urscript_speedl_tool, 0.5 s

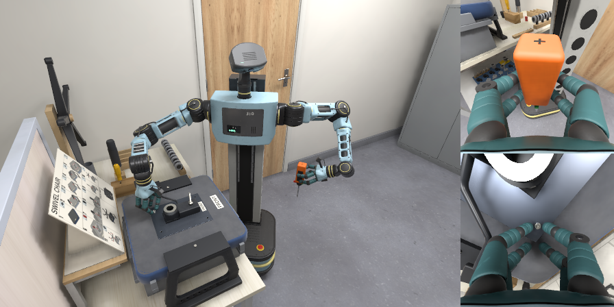R -345 756 807, 0 100 0, -47 0 -88, 13, tips 19 -14 131, 19 16 132, -19 10 130, -19 -18 131. L 353 820 1102, -85 40 34, 37 0 93, 35, tips 18 27 130, 19 -24 130, -19 -25 130, -19 26 131. Base. Camera 1635, -1 52 85, 100 2 0

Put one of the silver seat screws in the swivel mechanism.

speedl(in_tool([0.001, 0.000, -0.007, 0.00, 0.00, 0.00]), a=5) # right
rq_move(209) # right
set_thumb([0.000, -0.004, 0.000]) # right
set_index([0.000, 0.000, 0.000]) # right
set_middle([0.000, 0.007, 0.001]) # right
set_ring([0.000, 0.005, 0.001]) # right
speedl(in_tool([0.000, 0.000, 0.000, 0.00, 0.00, 0.00]), a=5) # left
rq_move(209) # left
set_thumb([0.000, 0.000, 0.000]) # left
set_index([0.000, 0.000, -0.002]) # left
set_middle([0.000, 0.000, -0.002]) # left
set_ring([0.000, 0.000, -0.002]) # left
set_base([0.000, 0.000, 0.000])
